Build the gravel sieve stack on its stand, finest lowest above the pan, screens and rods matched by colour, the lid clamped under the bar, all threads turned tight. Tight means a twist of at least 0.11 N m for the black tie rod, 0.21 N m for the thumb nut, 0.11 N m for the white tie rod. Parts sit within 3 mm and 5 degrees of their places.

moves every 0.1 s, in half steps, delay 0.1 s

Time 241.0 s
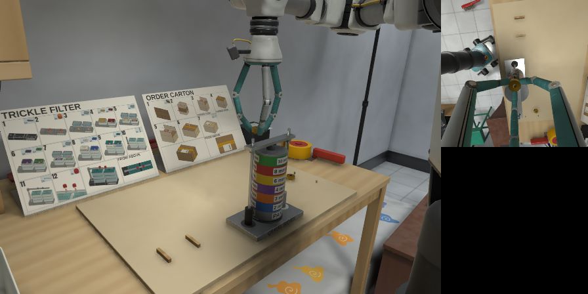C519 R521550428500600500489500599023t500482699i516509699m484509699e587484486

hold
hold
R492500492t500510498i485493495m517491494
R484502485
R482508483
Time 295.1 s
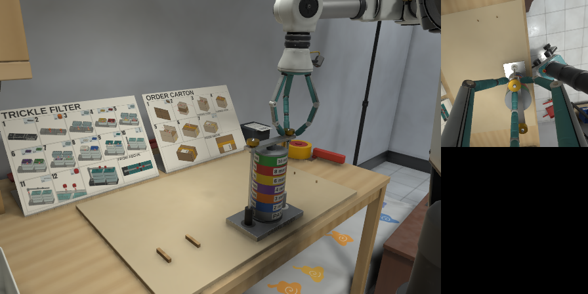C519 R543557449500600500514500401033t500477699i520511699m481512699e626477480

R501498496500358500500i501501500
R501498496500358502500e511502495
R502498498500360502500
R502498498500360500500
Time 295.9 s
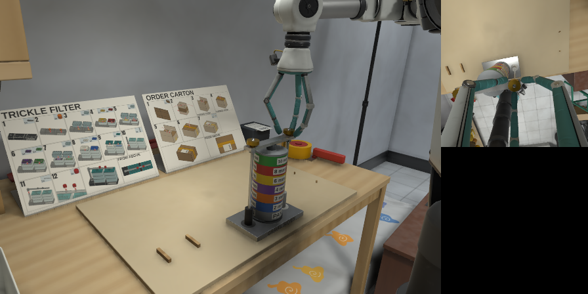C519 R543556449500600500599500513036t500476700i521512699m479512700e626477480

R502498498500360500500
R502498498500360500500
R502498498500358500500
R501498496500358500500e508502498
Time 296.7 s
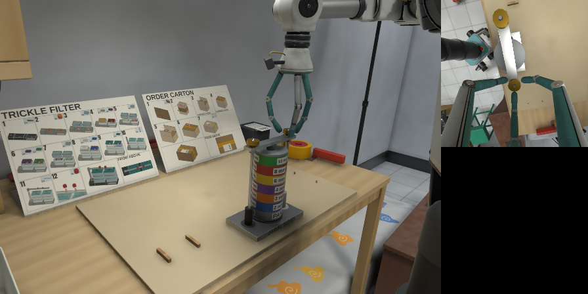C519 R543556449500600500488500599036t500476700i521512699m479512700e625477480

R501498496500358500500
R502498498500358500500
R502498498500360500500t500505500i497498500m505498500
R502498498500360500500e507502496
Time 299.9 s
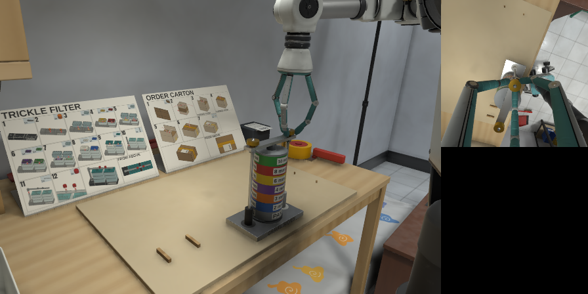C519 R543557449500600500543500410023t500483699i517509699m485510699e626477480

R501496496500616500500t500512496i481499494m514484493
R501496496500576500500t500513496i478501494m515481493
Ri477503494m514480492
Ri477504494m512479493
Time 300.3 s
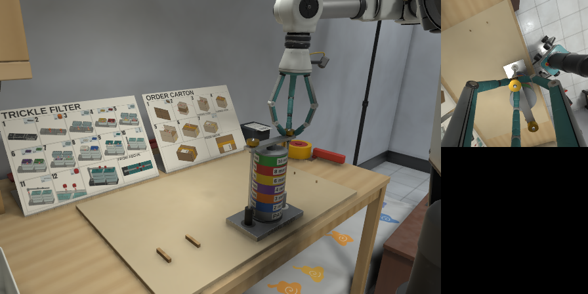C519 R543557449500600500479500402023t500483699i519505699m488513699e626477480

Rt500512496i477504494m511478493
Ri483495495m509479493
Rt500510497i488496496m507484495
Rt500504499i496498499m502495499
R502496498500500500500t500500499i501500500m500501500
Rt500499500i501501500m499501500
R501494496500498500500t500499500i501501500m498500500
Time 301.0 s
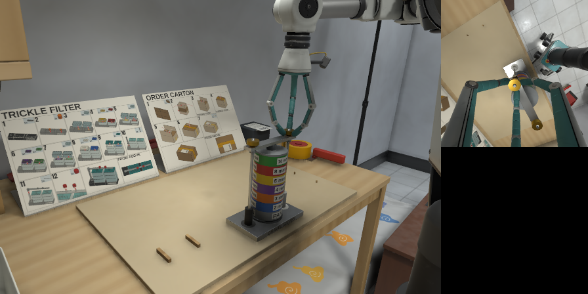C519 R543557449500600500474500404025t500481699i515512699m488513699e626477480

R501478496t500498500i502502500m498500500
R503458497t500494500i505503500m493502500e515498495
R518430508t500492500i507502500m491502500e540492485
R537414521t500498500i503498500m495499500e560486473
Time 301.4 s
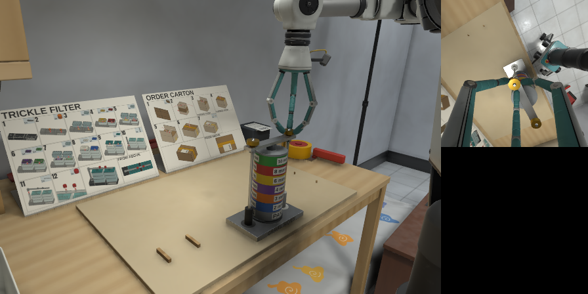C519 R543554449500600500474500403031t500478699i518514699m485515699e626476480

R565420537t500495500i505500500m493500500e598480454
R589436550t500495500i505501500m494500500
R603454561m495501500
R606464563
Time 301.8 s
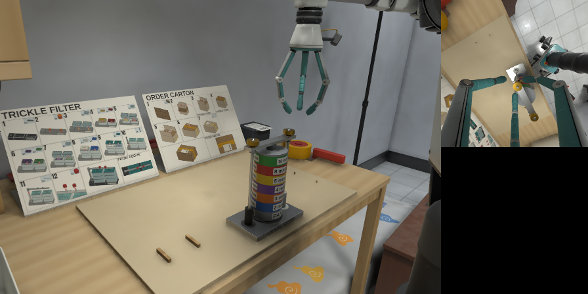C519 R551542455500600500474500403046t500470699i525515699m475515699e638474474

R590472554
R568478538
R540486522
hold
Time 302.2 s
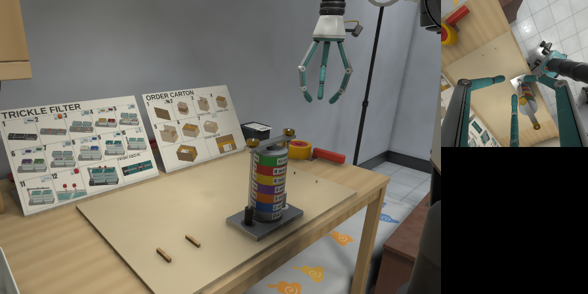C519 R566537464499600500474500403050t500468699i527516699m473516699e655470462

hold
hold
hold
hold
hold
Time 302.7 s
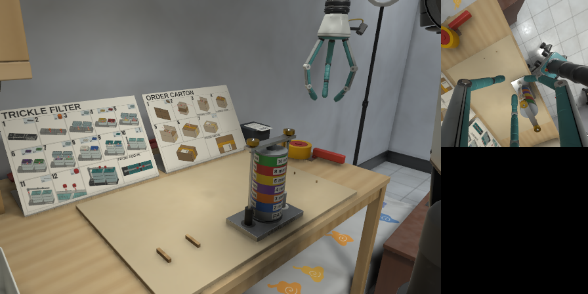C519 R569537465500600500474500403050t500468699i527516699m473516699e657470459

hold
R498498498
hold
hold
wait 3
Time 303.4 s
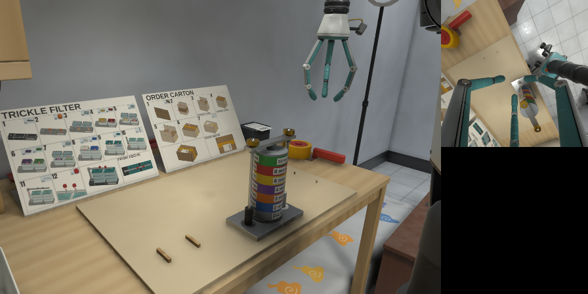C519 R569537466500600500474500403050t500468699i527516699m473516699e657470460

hold
hold
hold
hold
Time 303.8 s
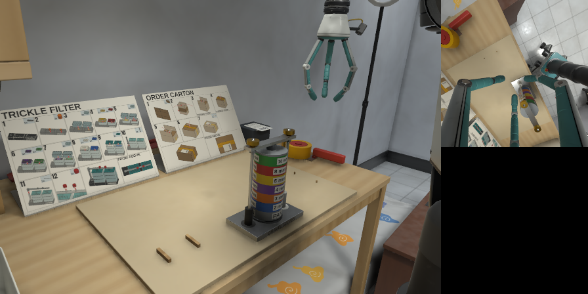C519 R569537466500600500474500403050t500468699i527516699m473516699e657470460

hold
hold
hold
hold
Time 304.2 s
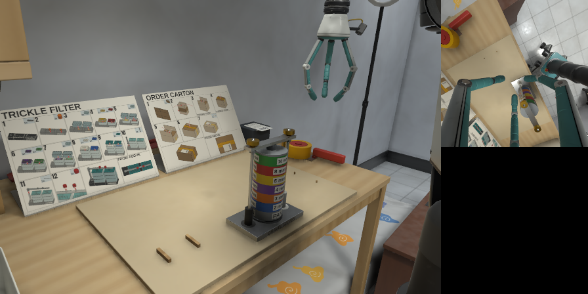C519 R569537466500600500474500403050t500468699i527516699m473516699e657470460

done
